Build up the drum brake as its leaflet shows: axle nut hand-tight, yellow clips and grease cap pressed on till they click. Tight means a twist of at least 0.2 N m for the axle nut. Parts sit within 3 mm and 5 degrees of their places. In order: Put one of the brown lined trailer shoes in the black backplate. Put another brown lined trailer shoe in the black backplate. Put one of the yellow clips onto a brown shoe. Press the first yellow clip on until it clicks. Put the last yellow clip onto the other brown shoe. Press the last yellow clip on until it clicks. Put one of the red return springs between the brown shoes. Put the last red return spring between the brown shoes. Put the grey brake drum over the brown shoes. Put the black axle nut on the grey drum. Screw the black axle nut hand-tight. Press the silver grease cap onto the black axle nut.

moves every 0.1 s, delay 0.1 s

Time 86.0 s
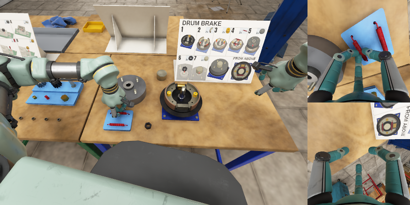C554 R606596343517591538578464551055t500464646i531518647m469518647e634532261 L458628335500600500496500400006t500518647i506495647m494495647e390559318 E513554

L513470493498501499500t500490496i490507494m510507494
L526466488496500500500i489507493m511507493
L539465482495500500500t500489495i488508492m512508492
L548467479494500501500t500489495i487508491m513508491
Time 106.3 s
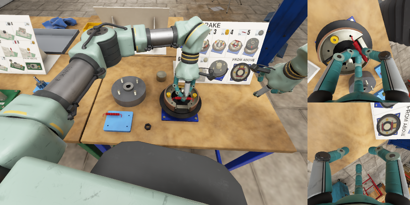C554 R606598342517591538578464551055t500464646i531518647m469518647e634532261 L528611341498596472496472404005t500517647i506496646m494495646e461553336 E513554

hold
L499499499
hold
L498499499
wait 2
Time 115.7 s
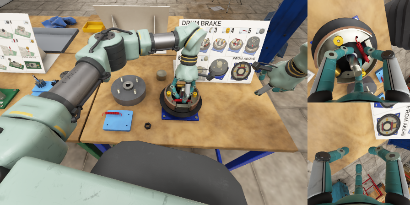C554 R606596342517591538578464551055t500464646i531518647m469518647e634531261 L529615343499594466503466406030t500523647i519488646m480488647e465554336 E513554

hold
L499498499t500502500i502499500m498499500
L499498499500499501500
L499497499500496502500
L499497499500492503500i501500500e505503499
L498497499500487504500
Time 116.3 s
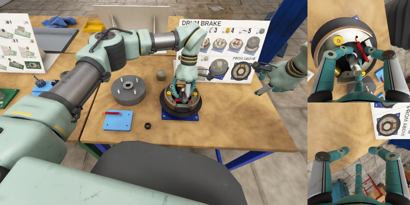C554 R606596342517591538578464551055t500464646i531518647m469518647e634531261 L529614343498594466506466406034t500525647i521487646m479488647e465554336 E513554

L498498498500483506500
L498498498500484506500
L499498498501487505500
L499499498
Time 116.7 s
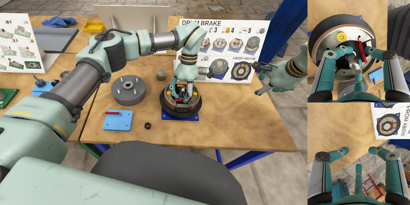C554 R606596342517591538578464551055t500464646i531518647m469518647e634531261 L529614343498594465526467409034t500525647i521488646m478487647e465555336 E513554

hold
L498499498500499500500
L498499497
hold
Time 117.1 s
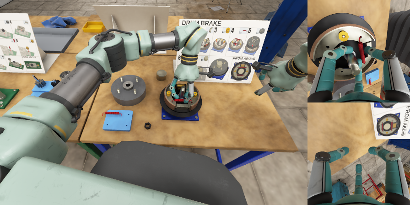C554 R606596342517591538578464551055t500464646i531518647m469518647e633531261 L529614343498594466530468410034t500525647i522488646m478487647e464555336 E513554

L498499497
Li500499500
hold
hold
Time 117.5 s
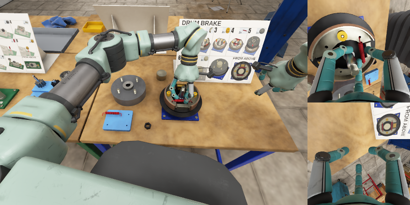C554 R606596342517591538578464551055t500464646i531518647m469518647e634531261 L529614342499594466530468410034t500525647i522488646m478487647e464556336 E513554

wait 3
Li500499501
hold
hold
Lm503502501
hold
Li500499500
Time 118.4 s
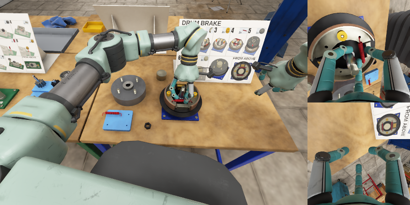C554 R606596342517591538578464551055t500464646i531518647m469518647e634531261 L529614342499594466530468410033t500525647i522488647m479488647e464555336 E513554

Lm503502501
Lm503502501
Lm504502500
Lm505503499
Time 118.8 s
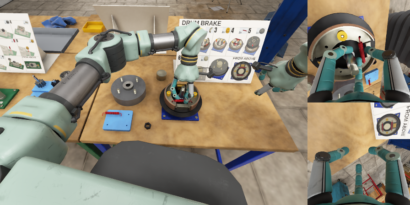C554 R606596342517591538578464551055t500464646i531518647m469518647e633531261 L529614342499594466530468410031t500525647i522488647m483490649e464556336 E513554

Lm505503498
Lm505503498
hold
hold
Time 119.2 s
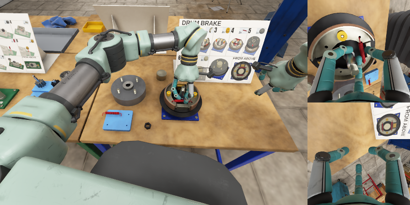C554 R606596342517591538578464551055t500464646i531518647m469518647e633531261 L529614342499594466530468410026t500525647i522488647m488493647e464556336 E513554

hold
hold
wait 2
Lm504502499
hold
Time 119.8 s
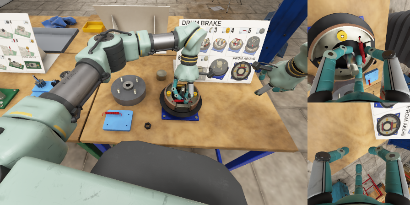C554 R606596342517591538578464551055t500464646i531518647m469518647e633531261 L529614342499594466530468410025t500525647i522488647m490494646e464556336 E513554

Lm504502499
Lm503502499
Lm502501500
hold
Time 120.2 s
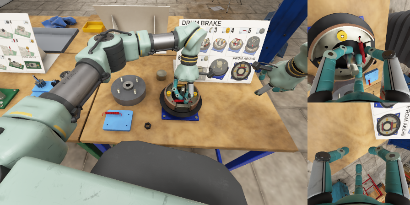C554 R606596342517591538578464551055t500464646i531518647m469518647e633531261 L529614342499594466530468410022t500525647i522488647m494497645e464556336 E513554

hold
hold
hold
hold
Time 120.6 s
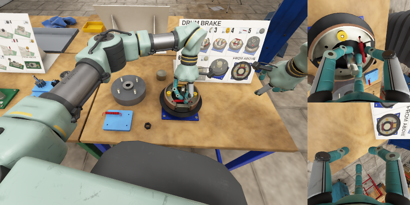C554 R606596342517591538578464551055t500464646i531518647m469518647e633531261 L529614342499594466530468410022t500525647i522488647m495497646e464556336 E513554

hold
hold
Lm503502498
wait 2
Lm501501498
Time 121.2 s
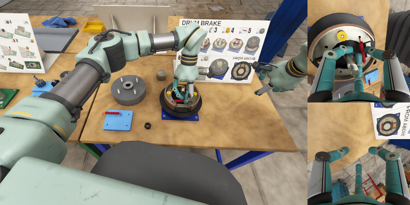C554 R606596342517591538578464551055t500464646i531518647m469518647e633531261 L529614342499594466530468410020t500525647i522488647m497498644e464556336 E513554

hold
hold
hold
hold
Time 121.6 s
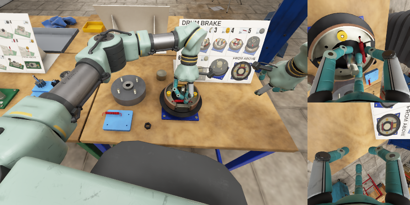C554 R606596342517591538578464551055t500464646i531518647m469518647e633531261 L529614342499594466530468410019t500525647i522488647m498499642e464556336 E513554

hold
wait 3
L499495499t500498500i498501500m482490504
L499491500500502499500i497501500
L499490500500506498500
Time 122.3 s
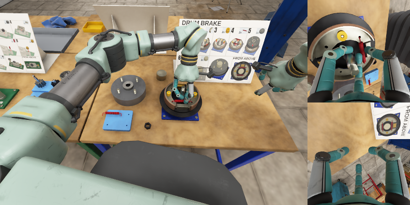C554 R606596342517591538578464551055t500464646i531518647m469518647e634531261 L529613342499594466530468410024t500524647i521488647m490495644e464555336 E513554

L499492499500511496500i499500500
L499495497499515495500
L499496497499516494500
L498496498500513495500
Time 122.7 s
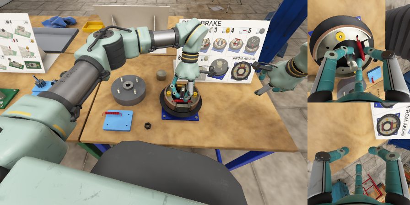C554 R606596342517591538578464551055t500464646i531518647m469518647e634531261 L529611342498594465516466407030t500523647i519488647m480489646e465553336 E513554

L498497498500510496500
L498498499500506497500
hold
hold
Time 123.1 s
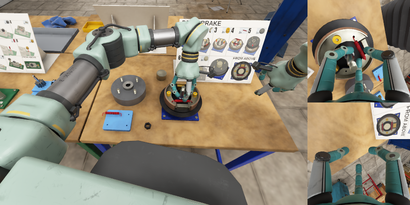C554 R606596342517591538578464551055t500464646i531518647m469518647e634531261 L529611342499594465504466406030t500523647i519488647m480489646e464552336 E513554

hold
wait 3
L499503498
L499507498501500500500
L499509499
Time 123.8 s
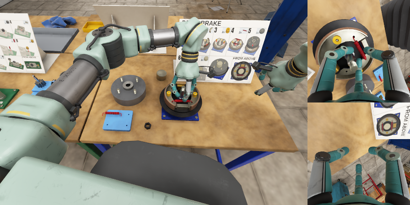C554 R606596342517591538578464551055t500464646i531518647m469518647e634531261 L529611342499594465504465406030t500523647i519488647m480489646e464553336 E513554

L499507500
L498504501
L498503501
L498501501
